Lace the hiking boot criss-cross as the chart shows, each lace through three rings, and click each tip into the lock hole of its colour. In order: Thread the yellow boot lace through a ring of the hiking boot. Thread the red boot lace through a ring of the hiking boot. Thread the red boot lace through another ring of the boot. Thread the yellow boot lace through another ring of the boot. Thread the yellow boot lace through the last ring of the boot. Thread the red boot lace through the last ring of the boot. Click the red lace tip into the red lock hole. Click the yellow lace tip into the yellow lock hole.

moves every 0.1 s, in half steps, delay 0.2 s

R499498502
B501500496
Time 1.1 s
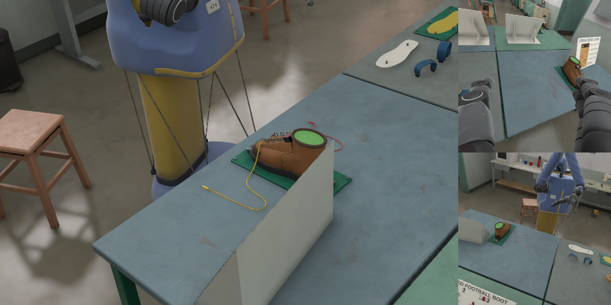C536 R569697719529549418409488461152t500408677i515590678m485590678e486572751

B504500486
B509499473
B513499460
B516498448
B518498438
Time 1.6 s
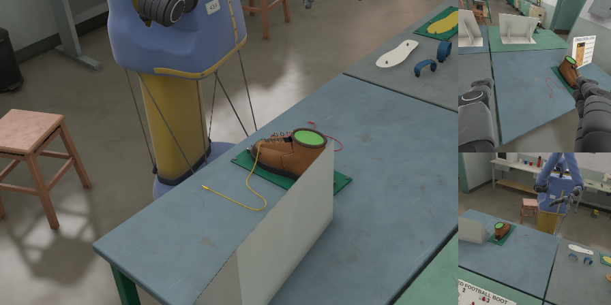C536 R565697707522549416406488468152t500408677i515590678m485590678e486572745

B520497432
B522497427
B523497426
B522497428
B521498432
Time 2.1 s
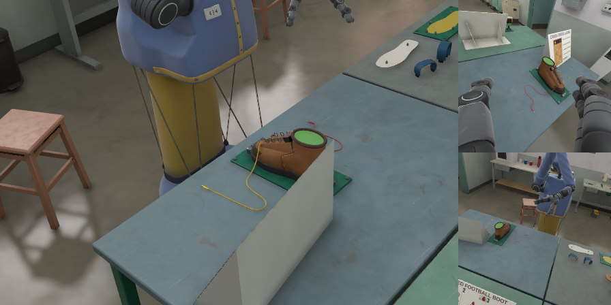C536 R546697670500549413401488493152t500408677i515590678m485590678e479572728

B519498439
B516498448
B512499459
B509499472
B505499486
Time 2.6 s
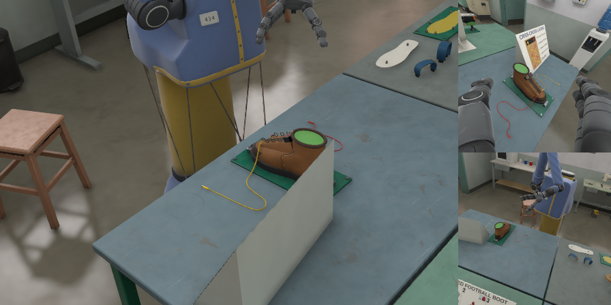C536 R523697644482549415402488514152t500408677i515590678m485590678e470572715

hold
hold
hold
hold
hold
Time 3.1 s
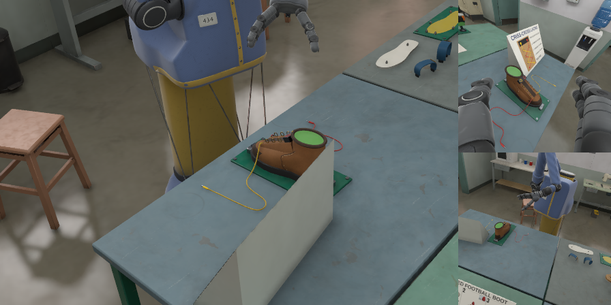C536 R520697641479549415402488517152t500408677i515590678m485590678e469572713

hold
hold
hold
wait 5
R494488491506506476500t500501500i500499500m500499500e450482488
R485480479511510454500t500510500i500490500m500490500e394468454
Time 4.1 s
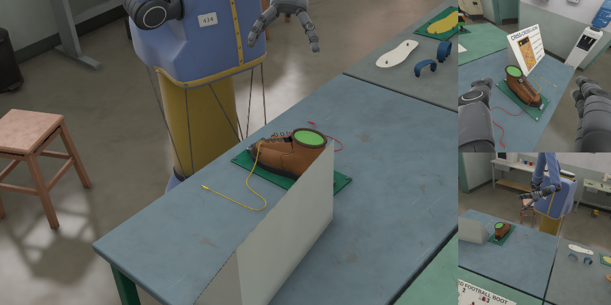C536 R521697641479549415402488517152t500408677i515590678m485590678e469572713

R477478473515512445500t500512500i500488500m500488500e368472423
R478482470515512445500t500511499i500489499m500489499e363484412
R481484472515512445500t500508499i500490499m500490499e361494411
R483490473520514446500t500507500i500489500m500489500e360504409
R483494473522516447500t500506500i500488500m500488500e362516406
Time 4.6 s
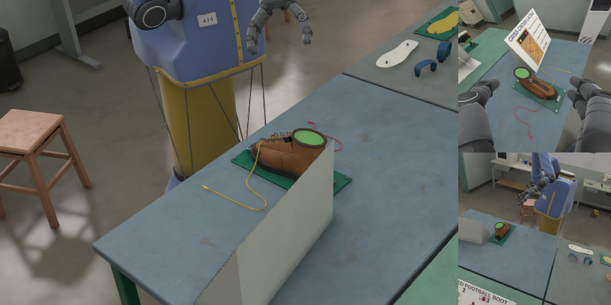C536 R516693634498566425410531529130t500422676i515575678m485575678e436566695

R483500473524518447500t500506500i500488500m500488500e363530404
R483506473524518447500t500507500i500488500m500488500e362542406
R483508471524518447500t500508500i500488500m500488500e364552408
R483516471527518450500t500508500i500488500m500488500e366564407
R483522471530518454500t500509500i500488498m500488498e370576408
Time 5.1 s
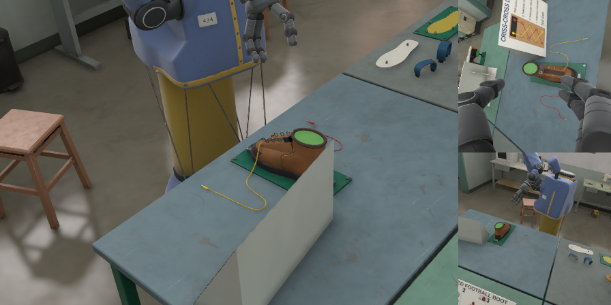C536 R512695626522576439441560554102t500433677i515557678m485557678e401575671

R481526472530518455500t500509500i500488492m500488492e372588414
R481528472530518455500t500510500i500488487m500488487e371598420
R484524477527516460500t500510500i500488485m500488485e387594433
R493512487515508476500t500510497i500489490m500489490e433558461
Rt500512490i500490495m500490495e474524486
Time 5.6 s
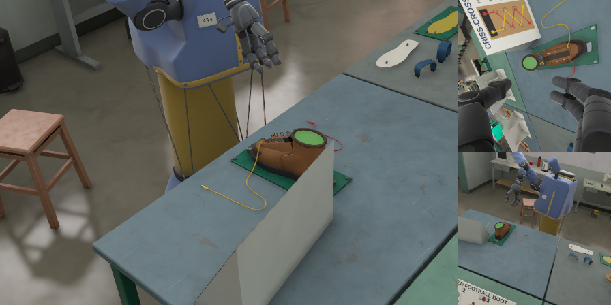C536 R508703618545578456478558579067t500447677i515537665m485537665e369596650

Rt500512485i500491498m500491498
Rt500512485i500487499m500487499
Rt500510491i500487500m500487500
Rt500508496i500489500m500489500
R497498503t500506500i500495500m500495500
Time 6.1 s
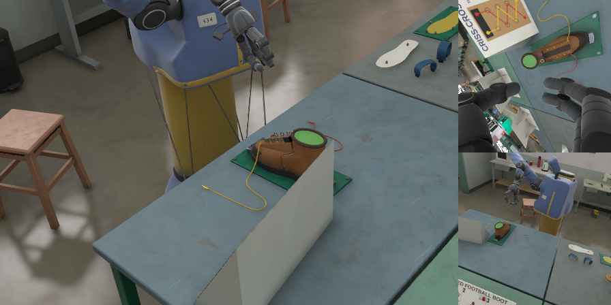C536 R508703618547577457480557580031t500466659i515520660m485520660e367599648

Rt500505500i500497499m500497499
R499496504t500507500i500499500m500499500
R501496504t500513500
Rt500503499i500498499m500498499
Rt500502500i500499500m500499500
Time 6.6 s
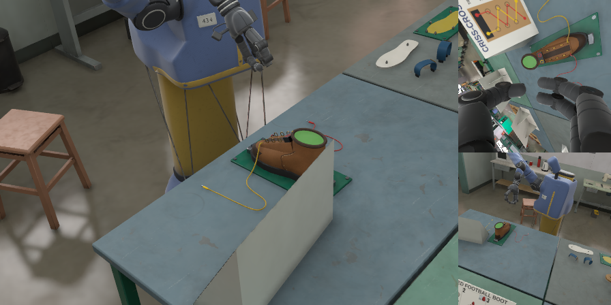C536 R507703618547577457480557580014t500477659i515514660m485514660e366599648

Rt500500499
R501506504t500504499i500499499m500499499e495514495
R501520504t500504500i500501500m500501500e495528495
R500534502t500502500i500499500m500499500e495542495
R500544502t500502500i500499500m500499500e496548493
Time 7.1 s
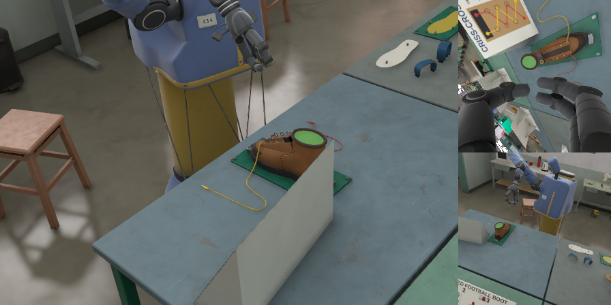C536 R507705618547577457480557580008t500482658i515513659m485513659e366601648

R500546502t500501500i500500501m500500501e498550490
R501540504t500503499i500499499m500499499e497546495
R501536504t500502500i500501500m500501500e495546497
R501536504t500501501e495546497
R500538502e495546495
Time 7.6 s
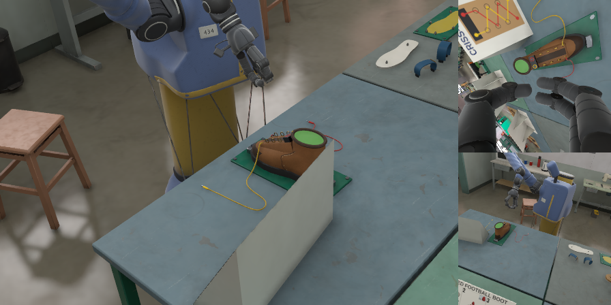C536 R507718618547577457480557580005t500485658i515512659m485512659e367612647

R500536502e495544497
R501534504e495544497
R501534504e495544497
R501532504e493544498
R502522501e491540504
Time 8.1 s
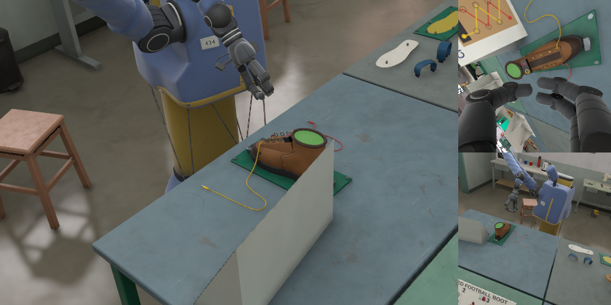C536 R507728618547577457480557580006t500485659i515513660m485513660e367623647

R500508502e493524504
Re493510498
hold
hold
hold
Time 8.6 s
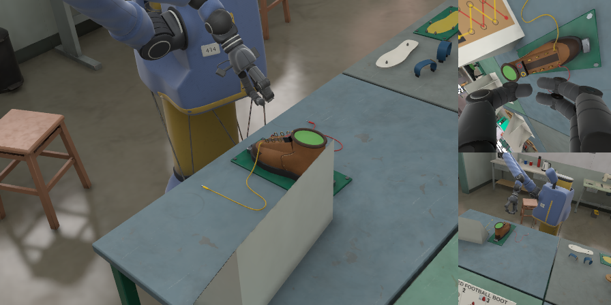C536 R507731618547577457480557580006t500485659i515513660m485513660e366627648

R474516480520524497500e476548463
R446536456540548494500
R430548443548558492500
R431546445546560493500
R431550447543564498500e482536476
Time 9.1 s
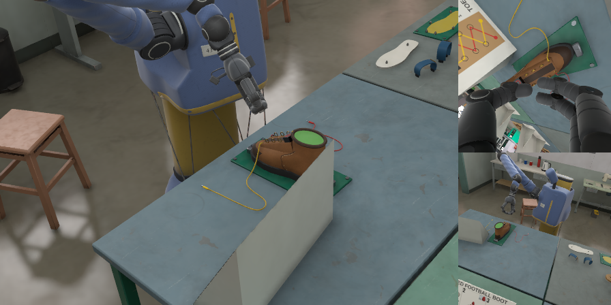C536 R498739610539585464507537593006t500485659i515513660m485513660e360637641

R433554446539566501500e497528478
R433554444538568503500e498530476
R430556443536568504500e499536471
R430558443532568506500e507534469
R433562444529570509500e517532467
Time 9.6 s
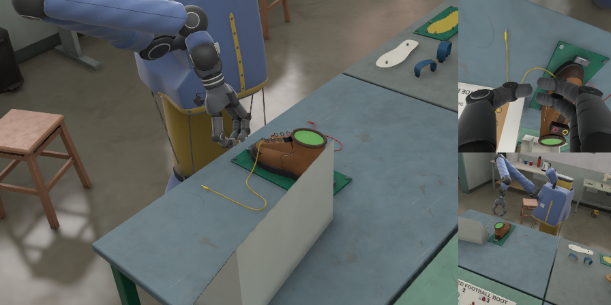C536 R480753596523595479557505582006t500485659i515513660m485513660e357645636

R433564444528570512500e524530465
R435562446526568514500e526530465
R459538467515544511500
R485512491
hold
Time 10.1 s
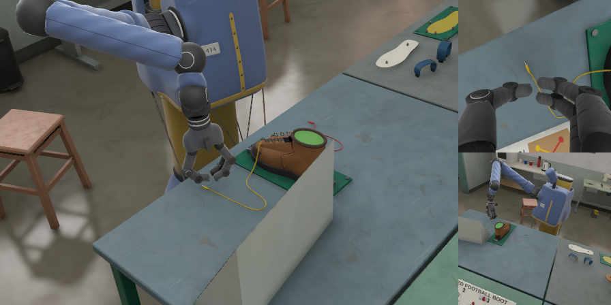C536 R461771580505600498595496530006t500485659i515513660m485513660e361654627

R503494503
hold
R500498502500500500500
R498506507500502500500
R494522516500504500500e480540484
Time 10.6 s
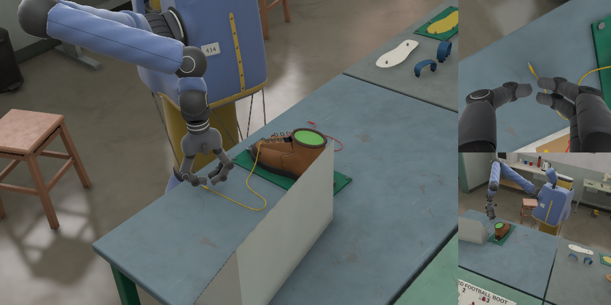C536 R461771580504600497596497529006t500485659i515513660m485513660e362654627

R492532518500506500500e476554479
R493532512
R499520504
hold
R501498504
